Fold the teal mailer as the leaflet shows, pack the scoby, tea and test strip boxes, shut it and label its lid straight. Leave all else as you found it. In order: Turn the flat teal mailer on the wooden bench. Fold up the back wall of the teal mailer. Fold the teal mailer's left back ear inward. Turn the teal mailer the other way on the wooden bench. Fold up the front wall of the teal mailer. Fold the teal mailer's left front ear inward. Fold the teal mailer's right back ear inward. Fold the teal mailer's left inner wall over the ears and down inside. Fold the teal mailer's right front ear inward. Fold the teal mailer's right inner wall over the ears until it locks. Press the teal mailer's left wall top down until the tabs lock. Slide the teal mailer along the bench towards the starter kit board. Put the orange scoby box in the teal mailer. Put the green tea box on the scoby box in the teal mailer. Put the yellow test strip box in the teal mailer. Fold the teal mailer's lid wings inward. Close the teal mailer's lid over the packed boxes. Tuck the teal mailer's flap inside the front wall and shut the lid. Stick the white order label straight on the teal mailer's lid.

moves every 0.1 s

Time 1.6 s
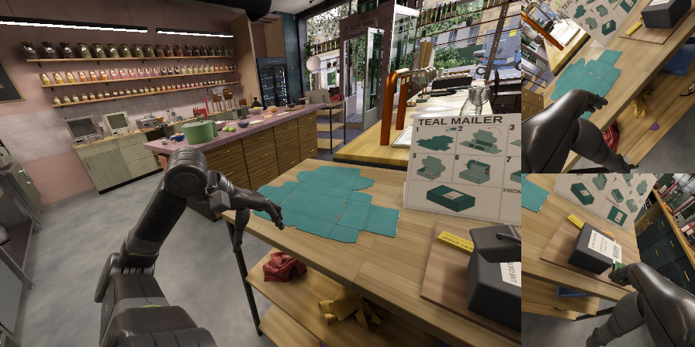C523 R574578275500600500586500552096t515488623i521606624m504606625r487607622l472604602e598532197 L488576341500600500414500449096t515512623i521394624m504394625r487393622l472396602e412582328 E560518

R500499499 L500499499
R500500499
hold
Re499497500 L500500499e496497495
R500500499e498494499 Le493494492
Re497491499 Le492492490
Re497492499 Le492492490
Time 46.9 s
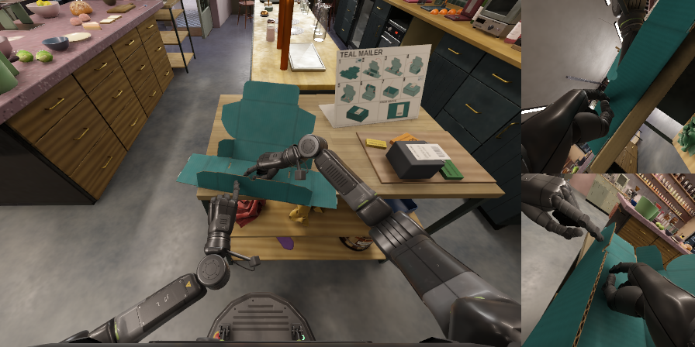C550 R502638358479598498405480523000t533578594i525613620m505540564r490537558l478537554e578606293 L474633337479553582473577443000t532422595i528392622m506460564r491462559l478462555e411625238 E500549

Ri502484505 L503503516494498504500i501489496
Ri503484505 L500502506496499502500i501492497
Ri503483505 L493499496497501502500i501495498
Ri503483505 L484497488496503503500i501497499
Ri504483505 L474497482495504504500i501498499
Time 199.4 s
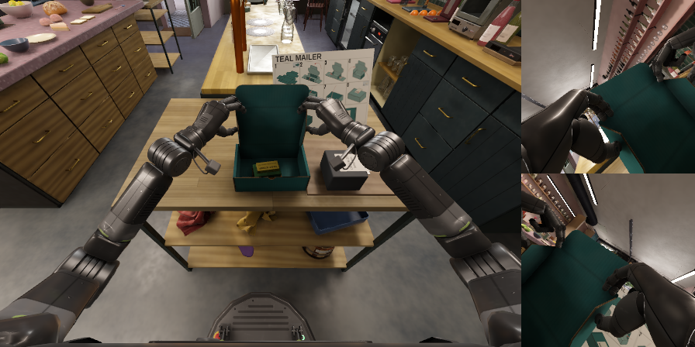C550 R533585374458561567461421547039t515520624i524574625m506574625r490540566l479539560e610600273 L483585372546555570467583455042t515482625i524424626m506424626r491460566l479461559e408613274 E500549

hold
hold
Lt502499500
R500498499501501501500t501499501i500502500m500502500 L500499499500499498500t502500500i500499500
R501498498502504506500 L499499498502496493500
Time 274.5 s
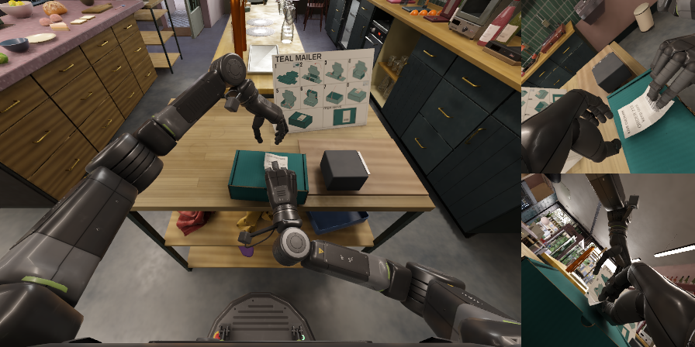C550 R509610343503551586481416551000t515543623i523551625m506552624r489543556l478542551e589618269 L506600368500600500400500501036t515479624i521428626m504427625r488427622l473425610e436570314 E500549

hold
L507507494501500503500
L515515489501499506500
L519520487500499507500
L516519489500499506500
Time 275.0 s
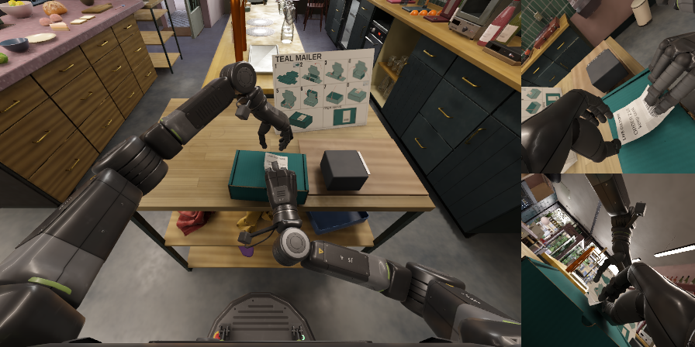C550 R509610343503551586482416551000t515543623i523551625m506552624r489543556l478542551e589618269 L511605366494600500400494500036t515479624i521428626m504427625r488427622l473425610e439571313 E500549

L511517492500500504500
Rt501506498i499495498m500499500 L505514495
L501513497500500501500e500503499
L499512498500500499500
L498509499500500494500
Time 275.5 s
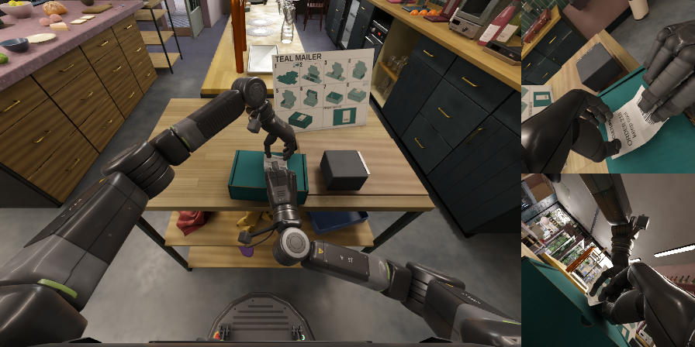C550 R509610343503551586482416551000t514543623i524551625m506553625r489543556l478542551e589618269 L514613364490599500401490500036t515479624i521428626m504427625r488427622l473425610e441574313 E500549

L497507499500500490500
L497504500500500492500
Rt501505498i499497498 L497503499500500496500
R500498499t500501500i500499500m500499500 Lt499501500
Rt500499500i500501500m500500499 Lt498501500
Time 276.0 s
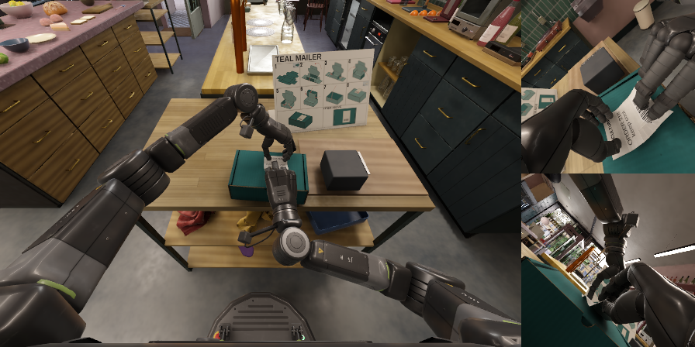C550 R509610343503551586481416551000t515543623i524551625m506553625r489543556l478542551e589618269 L513614364500600500400500501036t516478624i521428626m504427625r488427622l473425610e438578312 E500549

R500496498t500498500i500501500m500501500 L499503500
R500496497t500498500i500502500m500502500 Lt498501500
R499495492498501501500t500497500i500503500m500503500e498500501
R499496485496503502500t500494500i500507500m500506500r500499501l500499501
R499495481494504503500t500491500i500509500m500507500r500500503l500500503
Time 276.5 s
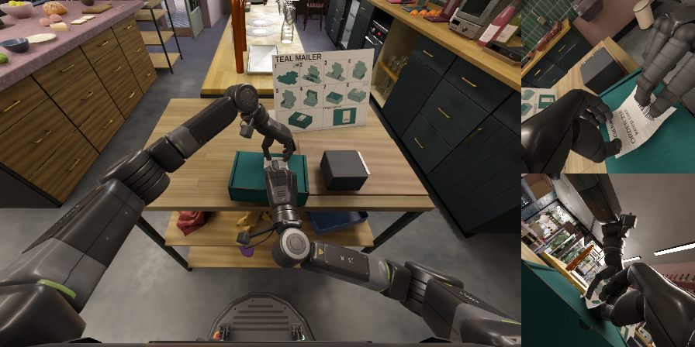C550 R509609341504553585483417553004t515537624i524555625m506557625r490543556l478541551e588618269 L513614364500600500400500500036t516479624i521428626m504427625r488427622l473425610e438578311 E500549

R501494481491505504500t500495500i500504500m500502500r500498505l500499503 Lt497501501
R503489485488506505500t500490500i500506500m500505500r500499503 Lt496501501
R506487490485506506500t500490500i500509500m500509500r501497504l501498504 Lt498501500
R509485495483506506500t500493501r501498504
R513485498483504506500t500499501i500503501m500503501l501499503e488499511 L499503500t499501500
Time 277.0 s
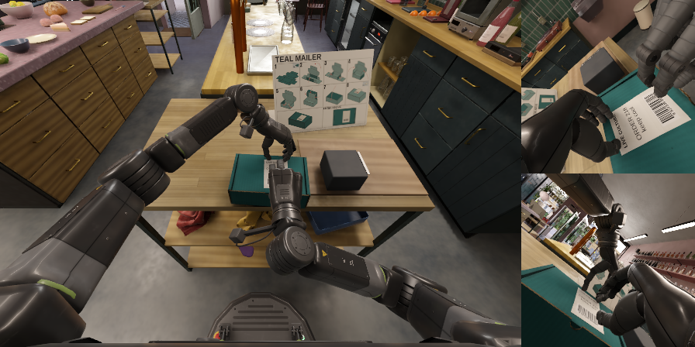C550 R512605334506570571496429570029t515524624i524568625m506568625r490540563l478539557e581622269 L513614364500600500400500500036t515479624i521428626m504427625r488427622l473425610e438578312 E500549

R523484505485501504500t500496500i500505500m500505500r500500502e503492514
R533484512486498502500t501491500i500510500m500510500l500500502e520486513
R542483519486497501500t500485500i500515500m500515500r500500502e532480513
R545483521486496500500t500488500i500512500m500512500r500501501e537475511
R548483522486495500500i500507500e539472509
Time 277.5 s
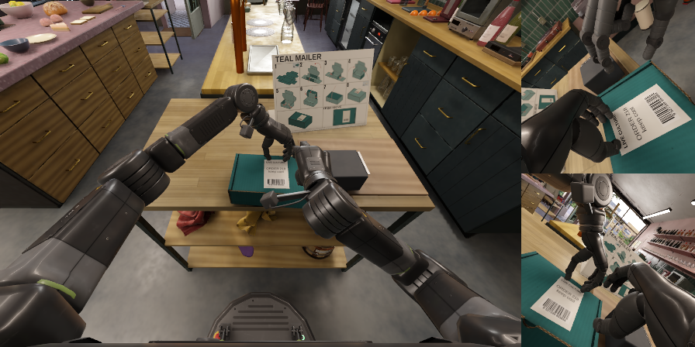C550 R528598340502586551497449586057t515511625i524583625m506583625r491540566l478539559e590614275 L513614364500600500400500500036t515479625i521428626m504427625r488427622l473425610e438578312 E500549

R547483521486494501500e538471506
R546484521486494501500 Lt499501500
R545484521487495501500
R539485518489496501500
R530488514491497500500 Li500499500
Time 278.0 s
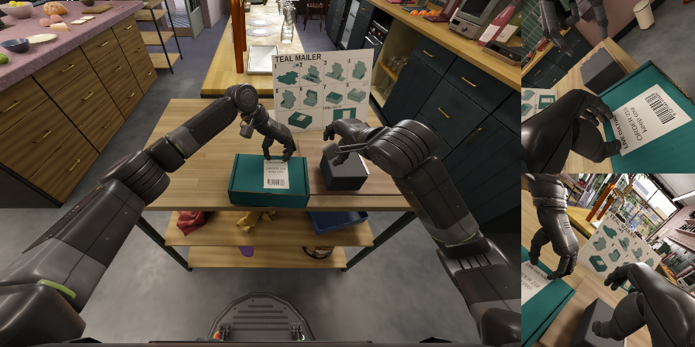C550 R551591350497595531489469595062t515509624i524585625m506586625r491540566l478539559e606601277 L513614364500600500400500501037t515480624i521428625m504427625r488427622l473425610e437578312 E500549

R516493507495498500500
R505497502498499500500 Li500498500
Lt499500500
hold
Lt499500500
R499499500
L498502499
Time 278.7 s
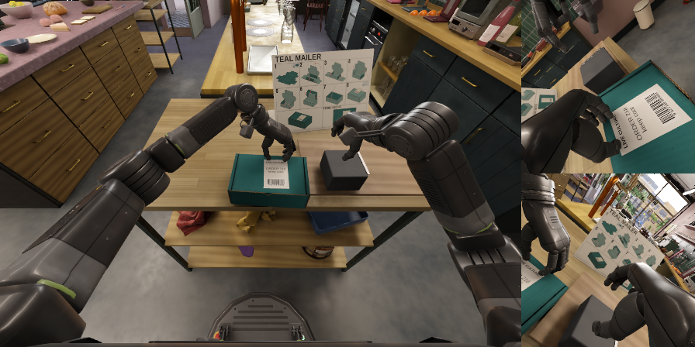C550 R555590352496596526487474596062t515509624i524585625m506586625r491540566l478539559e608598278 L513614364500600500400500500037t515479624i521428625m504427625r488427622l473425610e437578312 E500549

L498497496
L498491491
L498491477
L498494466t501500500i500501500
L498500465
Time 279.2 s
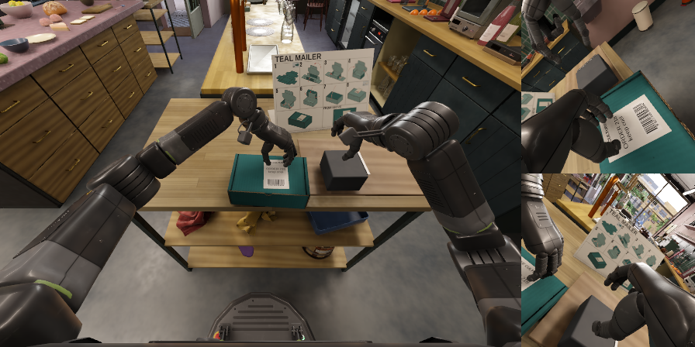C550 R555589352496596526487474596062t515509624i524585625m506586625r491540566l478539559e608598277 L513612354500600500400500501037t515479624i521427625m504427625r488427622l473425610e432580310 E500549

L498502473
L499507484
L499509492
L499507497
L499501498
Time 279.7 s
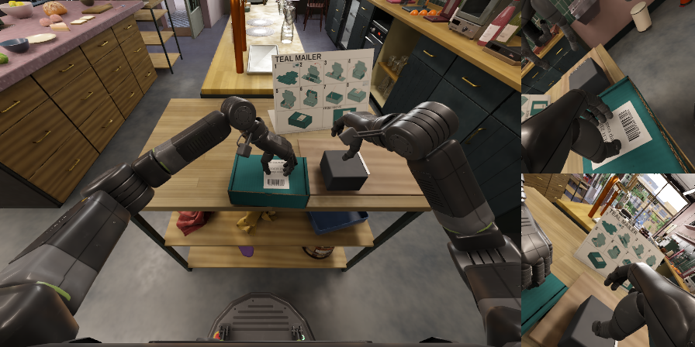C550 R555590352496596526487474596062t515509624i524585625m506586625r491540566l478539559e608598278 L513614349500600500400500500037t515479624i521428625m504427625r488427622l473425610e428583308 E500549

L499496497t500499500
L498490493m500500501
L498489484
L497494475
L497500474e486504495
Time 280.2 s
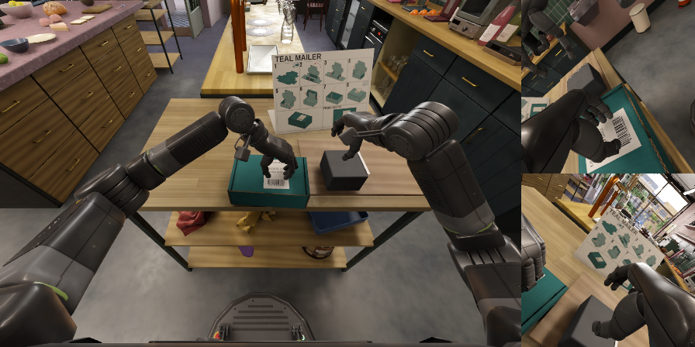C550 R555590352496596526487474596062t515509624i524585625m506586625r491540566l478539559e608598277 L512612342500600500400500500036t515479624i521428625m504427626r488427622l473425610e425584307 E500549

L497503480
L498507488
L499509494
L499507497
hold
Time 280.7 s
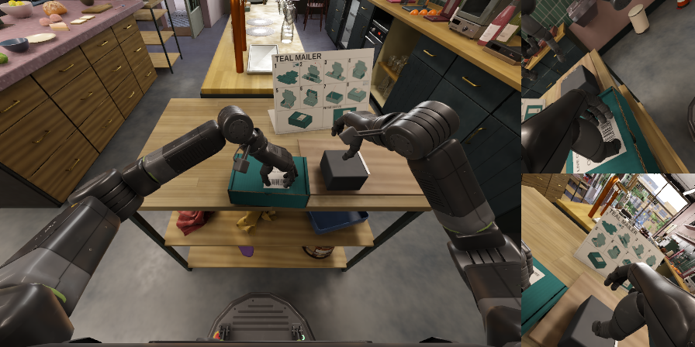C550 R555589352496596526487474596062t515509624i524585625m506586625r491540566l478539559e608598278 L512614337500600500400500500036t515479624i521428625m504428625r488427622l473425610e422585305 E500549

hold
L497501502
L497501505m500499500
L495501510500499501500t500501500
L495501513
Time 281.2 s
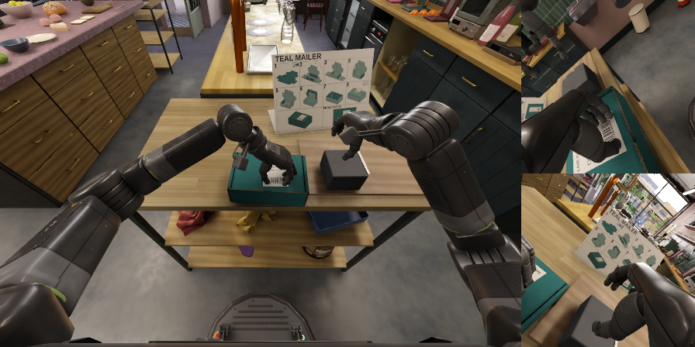C550 R555589352496596526487474596062t515509624i524585625m506586625r491540566l478539559e608598278 L511614340500600500400500500036t515478624i521428625m504428625r488427622l473425610e422585305 E500549

L494501515500498500500
L494501515
L495501513
L496501509
Lm500499501
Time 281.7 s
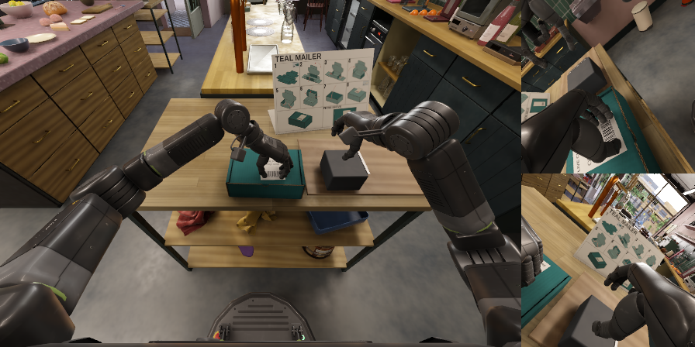C550 R555589352496596526487474596062t515509624i524585625m506586625r491540566l478539559e608598278 L510615346500600500400500499036t516479624i521428625m504428625r488427622l473425610e423584306 E500549

L498501502
hold
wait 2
L498488500m499499501
L494474501t499504501i500497500m499495501r500497500l500497500
L479465504t500509500i500491500m500491500r500491500l500492500
